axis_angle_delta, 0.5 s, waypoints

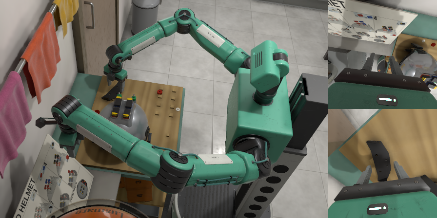R 694 -241 67, -1 0 -100, -93 38 1, 67. L 704 316 312, 0 0 -100, 4 -100 0, 45. Base. Camera 388 966 1350, 3 -66 -75, -98 -15 10

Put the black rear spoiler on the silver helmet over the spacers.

right position: 0.0 0.2 -2.7
left position: 0.0 0.0 0.0
base: 0.0 0.0 0.0
